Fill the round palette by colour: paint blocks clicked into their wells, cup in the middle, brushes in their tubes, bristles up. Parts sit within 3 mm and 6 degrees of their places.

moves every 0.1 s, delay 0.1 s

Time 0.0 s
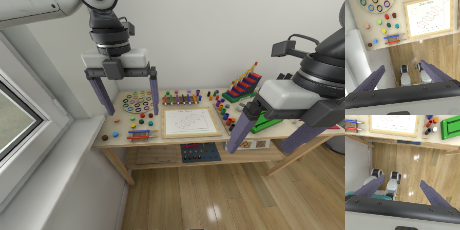C544 R550571286500600500600500501128e610490242 L467567315500600500600500501128e400512282 E499543

hold
B500500497
B501500490
B502500480
B503500469
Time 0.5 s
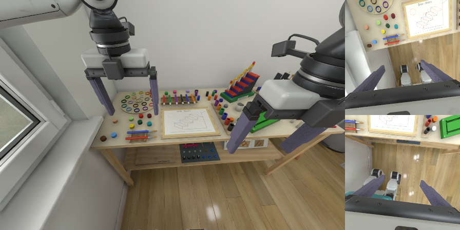C544 R550571286500600500600500501128e610490243 L467567315500600500600500501128e400512281 E499543

R501500500 L501500500 B504500459
B505500451
L501500500 B506500444
B507499437
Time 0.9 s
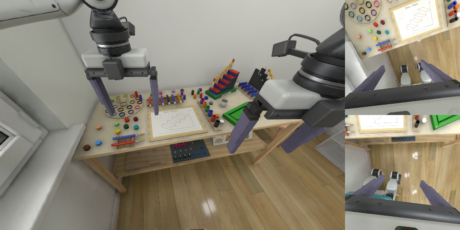C544 R550571286500600500600500501128e610490244 L467567315500600500600500501128e399511280 E499543

B507499431
R501500499 L501500501 B508500427
B508500424
R500500500 L500500500 B508499422
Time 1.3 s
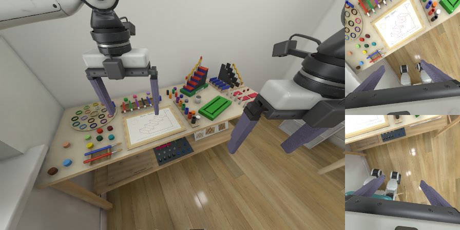C544 R550571285500600500600500501128e609490245 L467567315500600500600500501128e398511279 E499543

B508499422
B508499423
B507500426
B507500430
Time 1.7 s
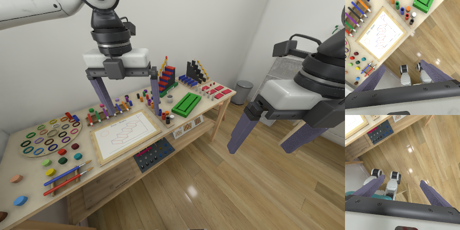C544 R550571285500600500600500501128e610490245 L467567315500600500600500501128e399511279 E499543

B507500435
B506499441
B505499449
B504500457
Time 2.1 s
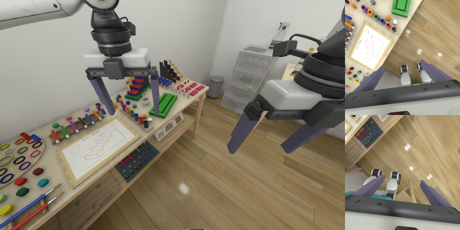C544 R550571285500600500600500501128e610490244 L467567315500600500600500501128e399511280 E499543

R499500500 L499500500 B504500466
B503500476
L499500500 B501500486
R499500500 L499500499 B502500495
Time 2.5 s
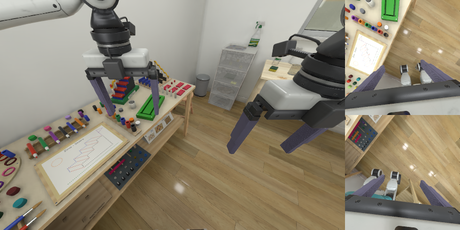C544 R550571285500600500600500501128e610490242 L467567315500600500600500501128e400511282 E499543

B509500500
B520500501
B533500500
B545500500
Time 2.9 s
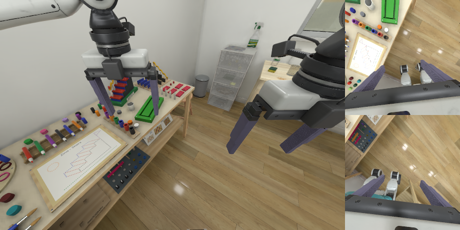C544 R550571286500600500600500501128e610490241 L467566315500600500600500501128e400512281 E499543

B553500500
B559500500
B562500500
B561500500
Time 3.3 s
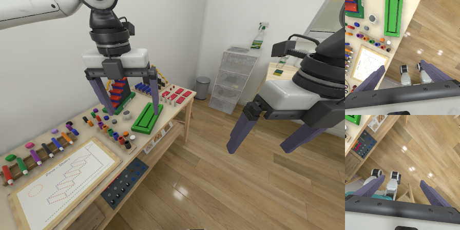C544 R550571286500600500600500501128e610490239 L467566315500600500600500501128e400512279 E499543

B558500500
B553500500
B545500500
B534500500
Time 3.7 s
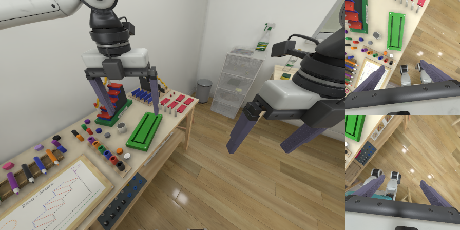C544 R550571285500600500600500501128e610490239 L467567315500600500600500501128e400512279 E499543

B522500500
B510500501
B503500506
B502500517
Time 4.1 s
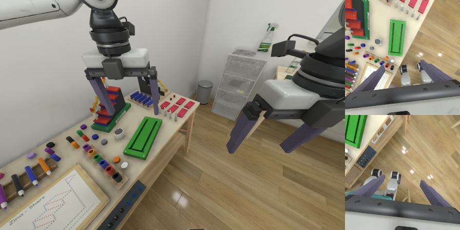C544 R550571285500600500600500501128e610490242 L467567315500600500600500501128e400511282 E499543

B505500532
R499500502 L498501501 B508501545
B510501556
B511500564
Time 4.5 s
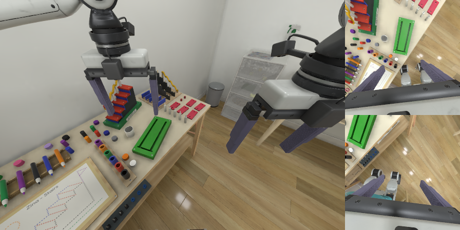C544 R550571286500600500600500501128e611490239 L466567315500600500600500501128e402512284 E499543

B512500570
B513501572
L499500500 B513501570
B512501566
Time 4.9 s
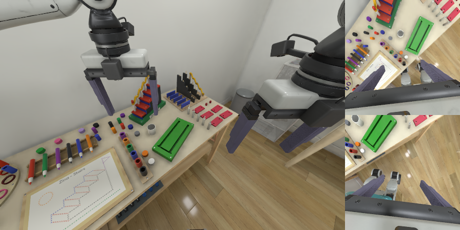C544 R550571286500600500600500501128e611490239 L466567315500600500600500501128e402512284 E499543

B510501559
B508500550
B506500538
L501500500 B504500525
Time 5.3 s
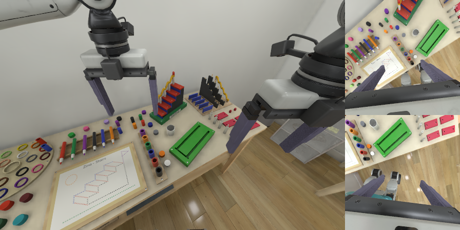C544 R550571286500600500600500501128e610489240 L466567315500600500600500501128e401512283 E499543

L502500500 B502500510
R501500499
hold
hold
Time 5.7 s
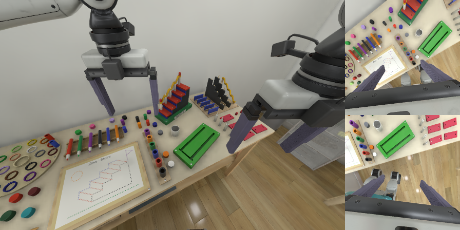C544 R550571286500600500600500501128e610490242 L466567315500600500600500501128e400512282 E499543

hold
E501500
E517500
E545500
E576500
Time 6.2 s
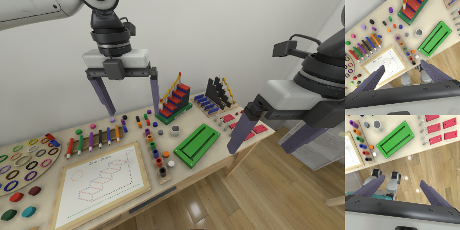C544 R551571285500600500600500500128e610490240 L468567316500600500600500500128e401512284 E500543

E595500
E593500
E570500
hold
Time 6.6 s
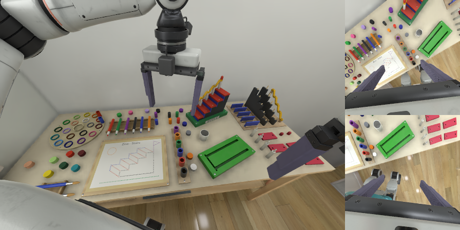C544 R568571262500600500593500464128e608490200 L501567320500600500594500465128e427512314 E521543

hold
hold
hold
hold
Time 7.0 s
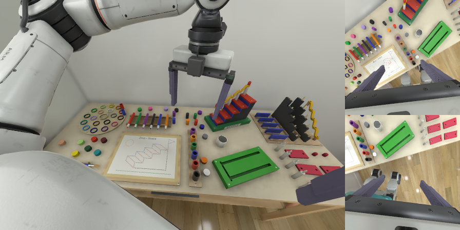C544 R572571252500600500588500452128e603490185 L514567319500600500588500452128e439512322 E529543

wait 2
R506497497501501500500 L503506504500499500460
R514494495501502499500 L506513510501497500460
R524490491502504499500 L511521517502493499460
R532487488503505498500 L514527522504490498500
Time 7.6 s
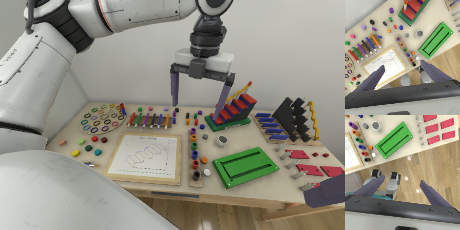C544 R575569251500600501587500451128e604491182 L515569321500600501589500454128e441513323 E529543

R538484486503506497500 L516532525505487498460
R541482484503507497500 L517534528506485498460
R543482484503507497500 L517533528506484498467
R544482483503507497500 L517531526506483498500e516508501
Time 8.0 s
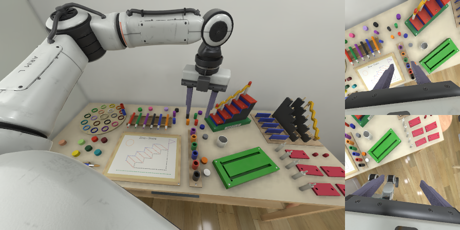C544 R591562245504600506582501443128e608502168 L522583332502600507596501472050e446519325 E529543

R544482483503507497500 L516530525507483499500
R542482484503507496500 L515530524507484499500
R537484486502506496500 L516531525507484499500
R530487489501505497500e498504493 L516532526506484500500
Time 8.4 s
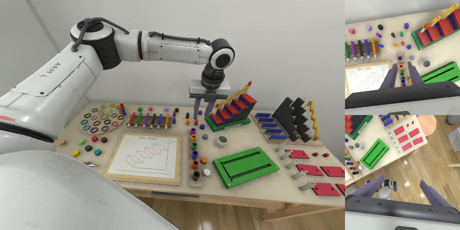C544 R610554238508599511576501435128e611514160 L529597343500599517600501497038e454523325 E529543

R521492492501503498500e494496493 L517533527506484500500
R512495495500502498500e495495494 L517534528506485500500
R506497498e497496497 L516531525505488500500
L513526520504492501500
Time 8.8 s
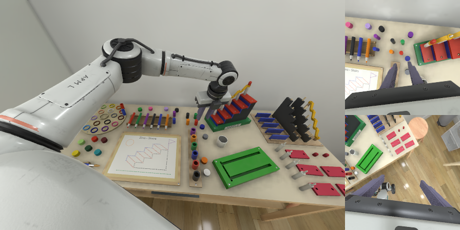C544 R619551234511599513572501431128e610515157 L536612355494597524598501522038e468532323 E529543

L508518512503495500500
L503510505
L501504502501499500500
hold
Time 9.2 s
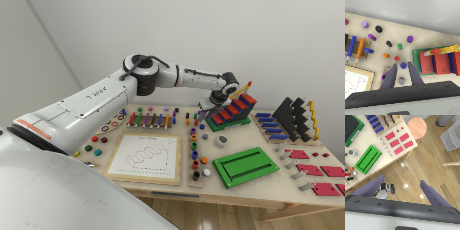C544 R620550234512599512572500431128e609514157 L540620361491596527595500531038e476539321 E529543

hold
hold
hold
L500509500
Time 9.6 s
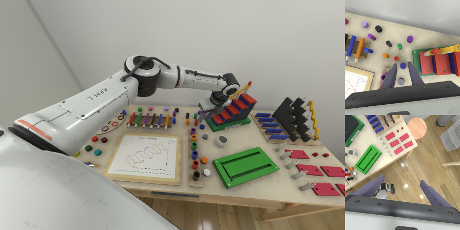C544 R620550234512599512572500431128e610514157 L540621361490596528595500531038e477539320 E529543

L501518499
L501523499
L500523499
L500519499500501499500
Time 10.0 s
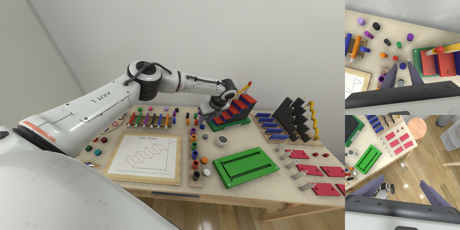C544 R620550234512599512572500431128e610514157 L540627361490596528595500531038e478543320 E529543

L500513500e501504500
L500506501500500500500
hold
hold
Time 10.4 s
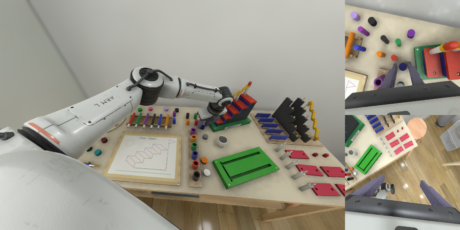C544 R620551234512599512572500431128e610515157 L540634361491596528595500531038e478546319 E529543

hold
hold
L500500500500500500462
hold
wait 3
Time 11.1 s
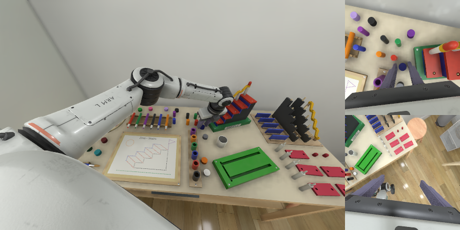C544 R620551234512599512572500431128e610515157 L540634361491596528595500531034e478546319 E529543

hold
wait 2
L500495500
L500487500
L496478500
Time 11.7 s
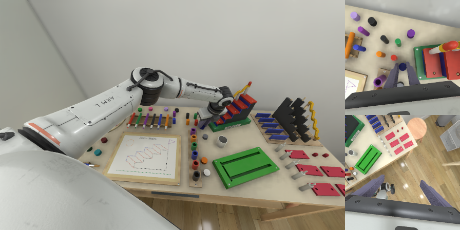C544 R620551234512599512572500431128e610515157 L540633360491596528595500531026e478546320 E529543

L488469499
L474469499
L460477498e457476514
L450486498e451480513
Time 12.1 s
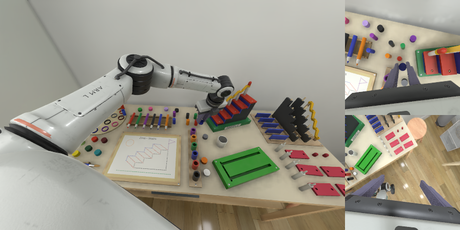C544 R620551234512599512572500431128e610515157 L534621360491596528595499531026e470538323 E529543

L445494498e448487510
L444499498e447491506
L444501498e449494502
L445500497e449495498
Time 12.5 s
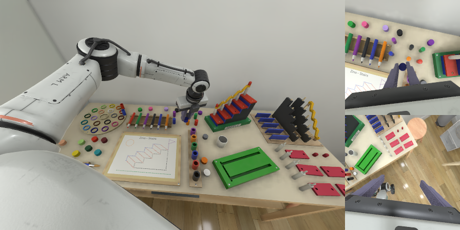C544 R620550234512599512572500431128e610515157 L512617359492596528595499530026e446530328 E529543

L445500497e448496494
L445501498
L445501498
L445500498
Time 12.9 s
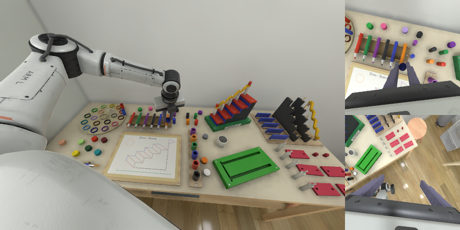C544 R620550234512599512572500431128e610514157 L487617358492596528595499530026e422529325 E529543

L445500497
L446500498
L446500498e454508471
L446500498
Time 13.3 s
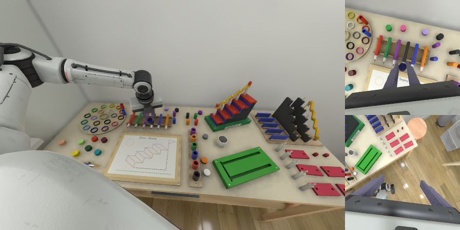C544 R620550234512599512572500431128e610514157 L463617357492596528595499530026e399533316 E529543

L447500498
L445501498
L445501497
L445500498
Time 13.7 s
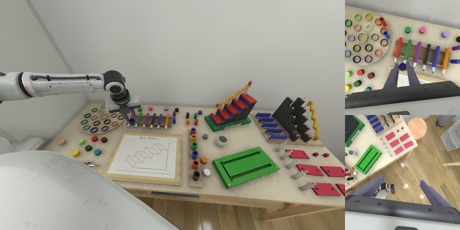C544 R620550234512599512572500431128e609514157 L439617356492596528595499530026e380540299 E529543

L446499498
L446500498
L445501498
L445502498
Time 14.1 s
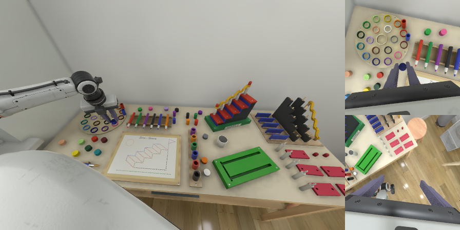C544 R620550234512599512572500431128e609514157 L414617355492596528595499531026e370549281 E529543

L446504498
L453509498
L463515499
L476517499
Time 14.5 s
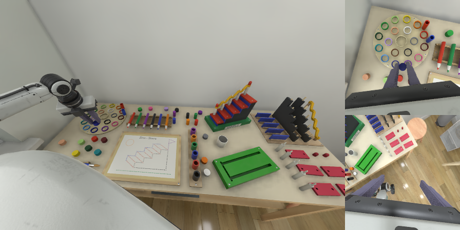C544 R620550234512599512572500431128e610514157 L391619354492596528595499531026e366554267 E529543

L489514499
L498508500
L500504500
hold
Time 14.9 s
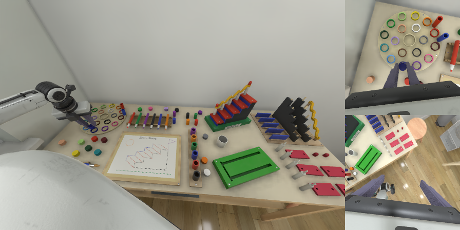C544 R620550234512599512572500431128e609514157 L384625354491596528595500531026e366554264 E529543

hold
hold
hold
L500507501e501504501
L499513501
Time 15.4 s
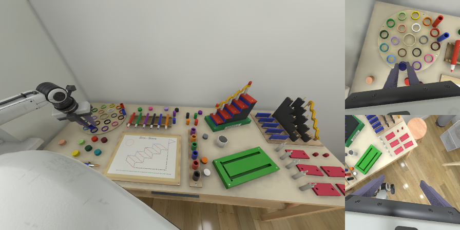C544 R620550234512599512572500431128e609514157 L384626354491596528595500531026e366554264 E529543

L499514501
L499514500
L500515500
L500520500
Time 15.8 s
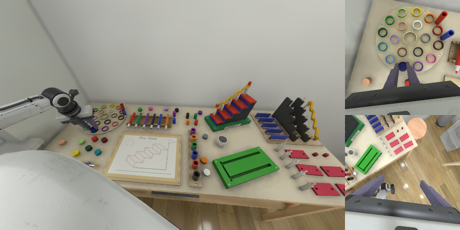C544 R620551234512599512572500431128e609515158 L384631354491595528595500531026e366555266 E529543

L500519499
L499517499
L499509499
L499501499
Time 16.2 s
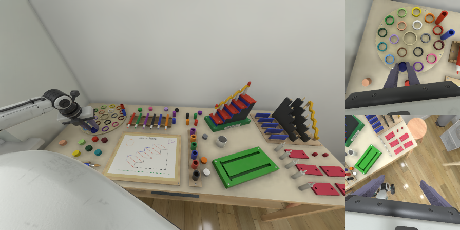C544 R620551234512599512572500431128e609515158 L384631355490595529595500531026e365555266 E529543

L499500500
L500500500
hold
hold
L500501500
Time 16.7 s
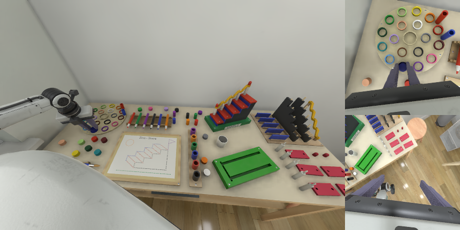C544 R620550234512599512572500431128e609514157 L384631354491596528595500531026e366554265 E529543

L500502500
L500503500
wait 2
L500513500e501504502
L500522499
L500524499
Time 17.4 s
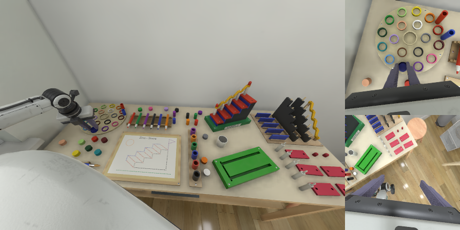C544 R620550234512599512572500431128e609514158 L384631355490595529595500531026e366555266 E529543

L499521499
L500509500
L500499500
L500496500
